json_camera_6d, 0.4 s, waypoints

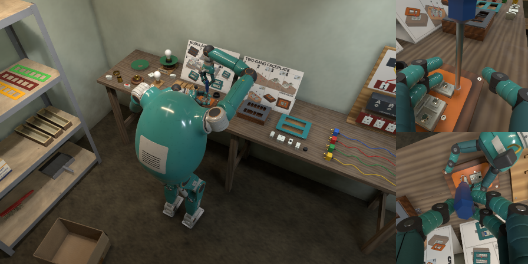R 66 -323 1844, 0 67 74, -73 -51 46, 12, tips 0 -14 146, 12 18 146, -12 12 146. L 71 -221 1950, 94 30 18, -11 74 -67, 50, tips 0 35 145, 12 -33 147, -12 -33 147. Base. Camera 2171, 0 -68 -73
{"right": {"position": [0.066, -0.323, 1.844], "rotation": [-0.686, 0.540, -0.489, -0.728, -0.508, 0.461], "gripper": 0.012, "thumb": [0.000, -0.014, 0.146], "index": [0.012, 0.018, 0.146], "middle": [-0.012, 0.012, 0.146]}, "left": {"position": [0.071, -0.221, 1.950], "rotation": [0.331, -0.606, -0.724, -0.105, 0.738, -0.666], "gripper": 0.050, "thumb": [0.000, 0.035, 0.145], "index": [0.012, -0.033, 0.147], "middle": [-0.012, -0.033, 0.147]}, "base": [0.000, 0.000, 0.000]}

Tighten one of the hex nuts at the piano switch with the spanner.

{"right": {"position": [0.065, -0.321, 1.843], "rotation": [-0.996, 0.064, -0.054, -0.084, -0.739, 0.669], "gripper": 0.001, "thumb": [0.000, -0.002, 0.141], "index": [0.012, 0.006, 0.142], "middle": [-0.012, 0.006, 0.144]}, "left": {"position": [0.072, -0.220, 1.950], "rotation": [0.332, -0.608, -0.721, -0.103, 0.737, -0.668], "gripper": 0.050, "thumb": [0.000, 0.035, 0.145], "index": [0.012, -0.033, 0.147], "middle": [-0.012, -0.033, 0.147]}, "base": [0.000, 0.000, 0.000]}
